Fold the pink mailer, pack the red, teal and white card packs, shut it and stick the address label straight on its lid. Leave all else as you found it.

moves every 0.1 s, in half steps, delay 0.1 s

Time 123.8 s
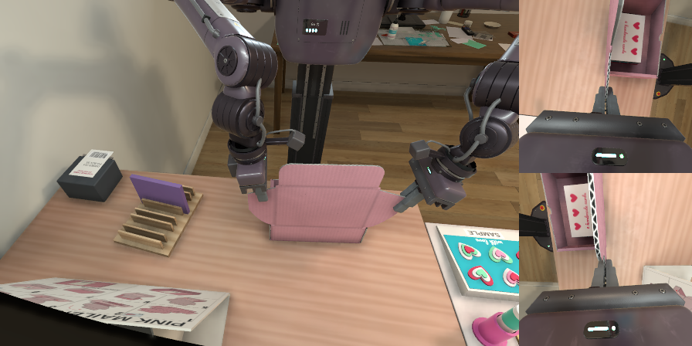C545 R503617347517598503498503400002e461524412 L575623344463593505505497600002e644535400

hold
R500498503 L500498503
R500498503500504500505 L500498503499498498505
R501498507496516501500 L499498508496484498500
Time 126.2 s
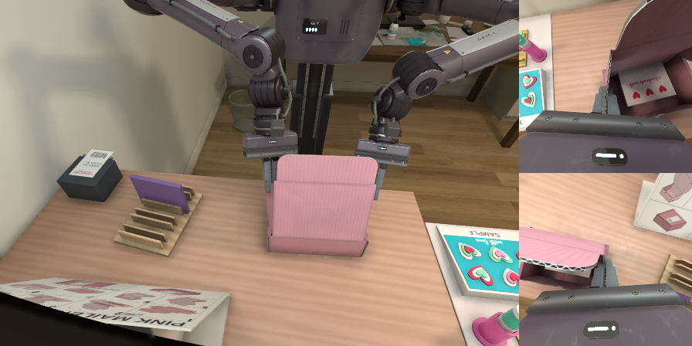C545 R508620354500588452401492485002e446534419 L565628354486576436405508530002e647547401

R510504503488534489500 L484508500492470512500
R508504501488534489500 L483508501492468512500
R508504501487532487500 L483508498490470513500
R507510505480524491500 L486514498483480511500
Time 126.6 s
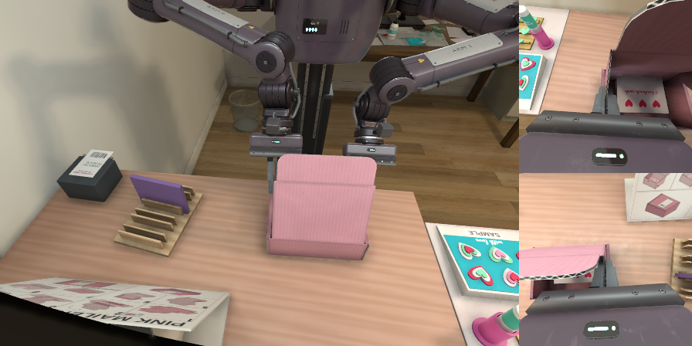C545 R510622354495584446401501511002e448537417 L562630353495570429400499506002e637554395

R505514509472514497500 L492520499473492508500e479510493
R503520513467504503500e505518493 L497526502468502505500e476474489
R502522512467496506500e505518493 L502528499466508499500e447442478
R502526509466494509500e507518492 L505530496466510496500e407436467
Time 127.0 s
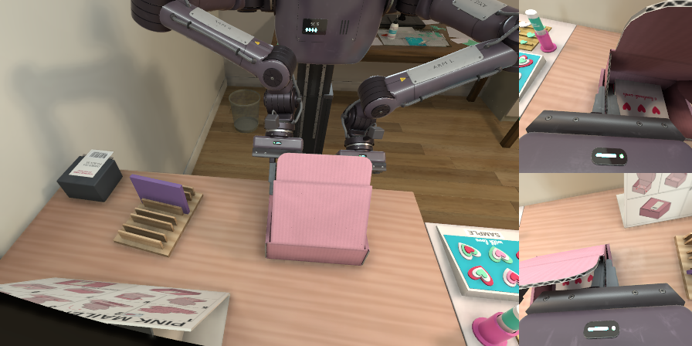C545 R510626356491568427401504515002e449541416 L561635353494551414400496505002e630551392

R501526507470492511500e516508488 L505528491469510496500
R497516505483496508500 L501516492480508498500
L500506497
R502498503501500502500
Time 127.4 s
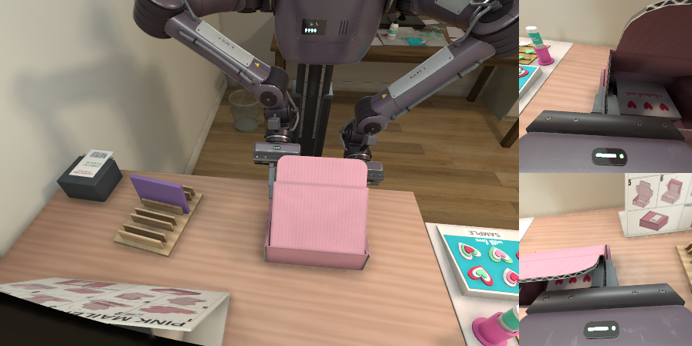C545 R509630356491555417401501512002e451542414 L561638351490537408401500510002e615545389

L502502503500500500500
R502500503
hold
R501498502503500500520
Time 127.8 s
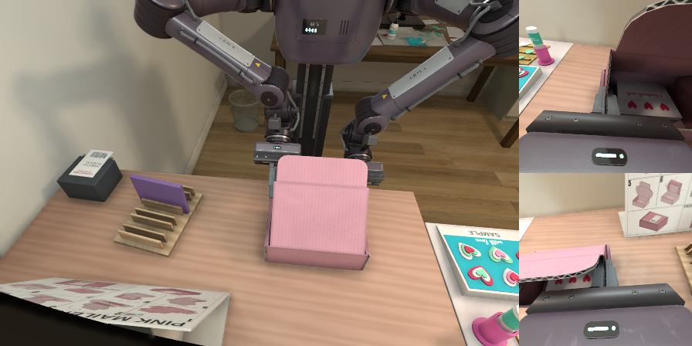C545 R509630356491555417401501512002e451542414 L561638351490537408401499510002e615545389

hold
hold
R501500502502500499500
hold
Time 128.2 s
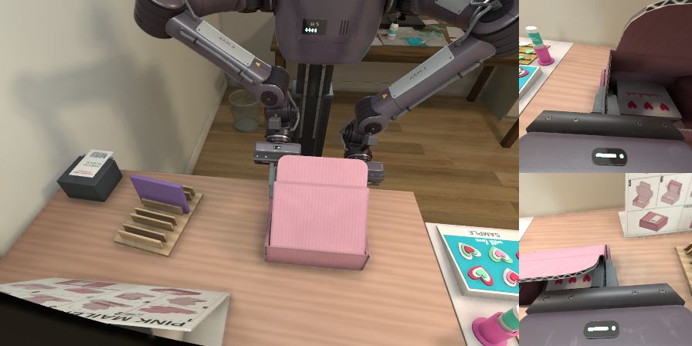C545 R510629356491556417401501512014e451542414 L561638351490537408401500510002e615545389

hold
hold
hold
R502496509
R506478536
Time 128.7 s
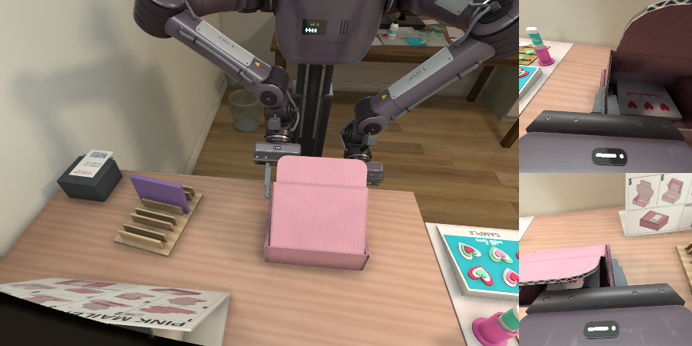C545 R510629357491556418401501512022e451542414 L561639351490537407401500510002e615545389

R502462560503500500500
R461468554516500500500
R423480535526502497538
R436458513518508488500e438450573
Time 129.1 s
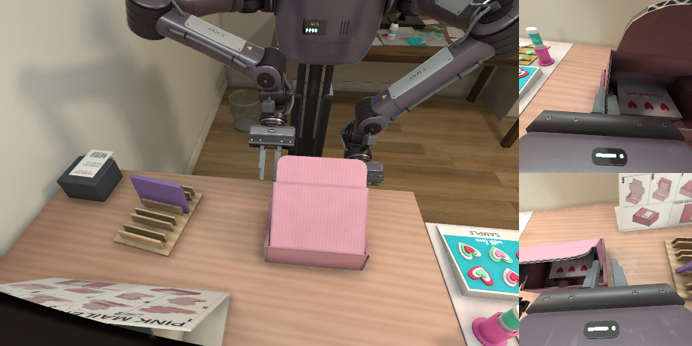C545 R501623367491565424401500512022e438542425 L561639351490537407401500511002e614545389

R468436498505518478500e468466546
R491452495497536461500e486492521
R500482497495552445500e493514511 L504500502
R503498500493556439500e495518504
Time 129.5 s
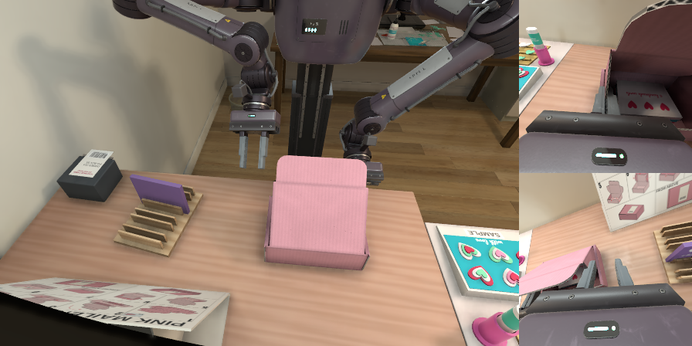C545 R497614366492568427411529536049e433539432 L561639351490537408401500511002e614545389

R501500502492558438500
R501498502493558437500
R500492500494556441500
R493462495495542455500
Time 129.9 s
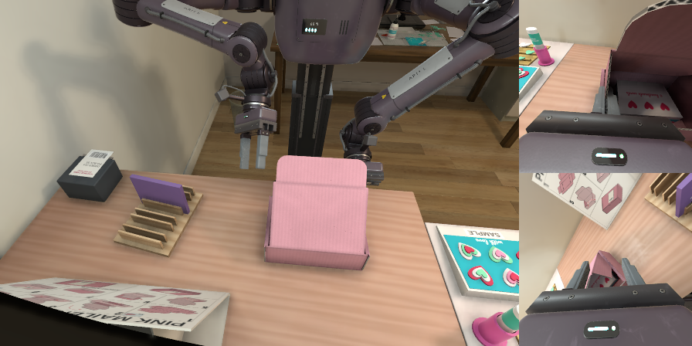C545 R496614366492568427456564564060e431544433 L561639351490537408401500511002e615545389

R493434491498526471500
R514446489510518484500e523466474
R540474489525514490500e553452438
R553488486529512492500e563450435
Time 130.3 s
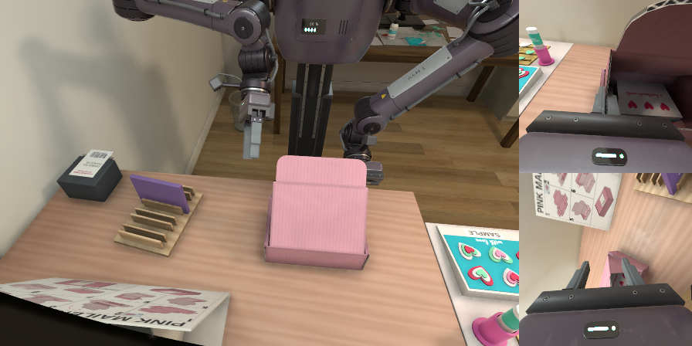C545 R499604364492574434478563574060e436537429 L561638351490537408401500510002e615545389

R554488488529512492500e566448445
R552488492531512494500e565452453
R551488490531512494500e563460460
R551494487529510492500e565462466
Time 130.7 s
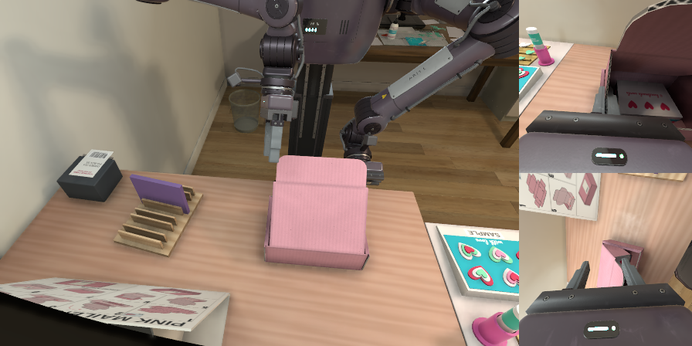C545 R510602361491588454489545588060e450526418 L561639351490537408401500511002e615545389

R548498487529510492500e562468472
R544504485529512492500e562480472
R542510482529512492500e564486472
R539518479528512490500e567492472
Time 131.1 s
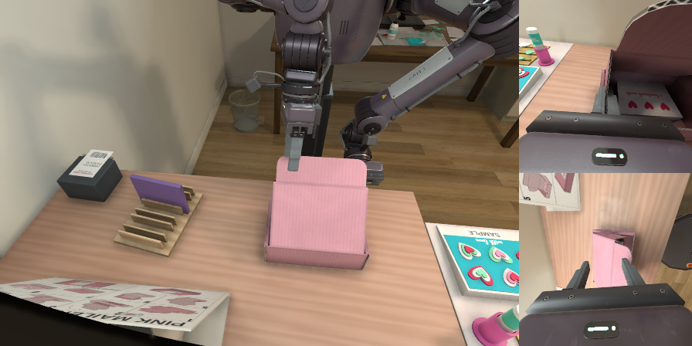C545 R520603357494597476499524597060e464520412 L561639351490537408401500511002e615545389

R538524477528512490500e570502472
R535528477529510492500e580508472
R532526480527510492500e578512476
R522520495516506495500e544508488
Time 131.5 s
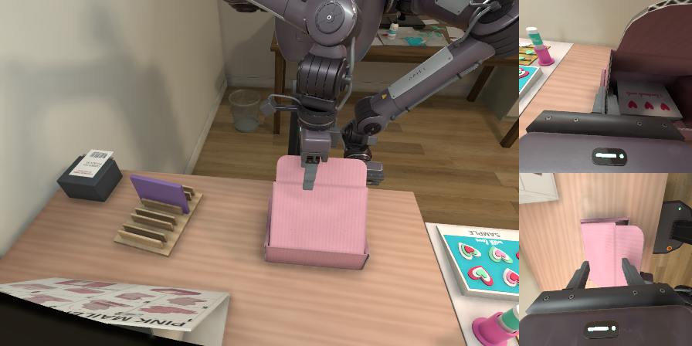C545 R528609351499600498509502600060e480521407 L561639351490537408401500511002e615545389

R510514515e509502498
R501514524e494504499
R497516522e489510499
R501518520e490512497
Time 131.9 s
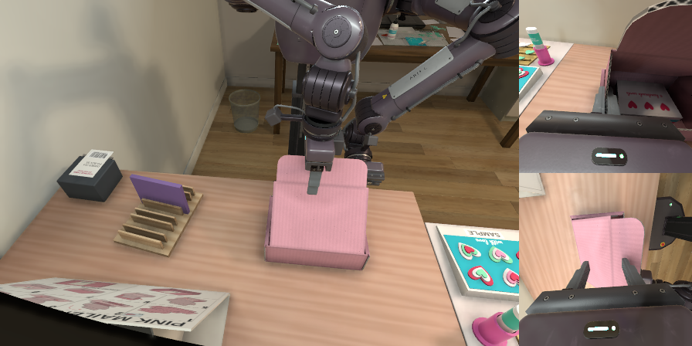C545 R529612354500600500509500600060e480522406 L562639351490537408401500511002e614545389

R502522522e493510498
R502524522
R501526520500500500500
R498530514
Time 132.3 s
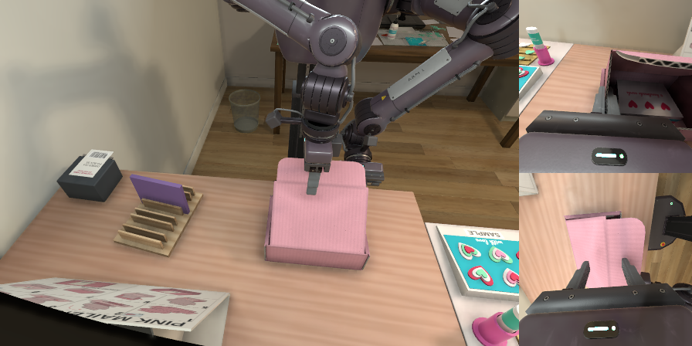C545 R530616357500600500510500600059e478523406 L562639351490536407401500511002e613545389

R498532507
R497532500
R497530492496500501500
R496526488484500502500
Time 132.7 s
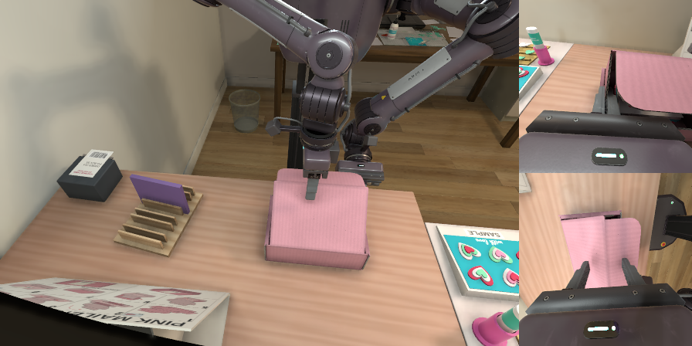C545 R530621357500600499510501599060e478526405 L562639351490536407401500511002e614544389

R495520484472500504500
R494514482465500505500
R495508484467500503500
R497502490478500502500
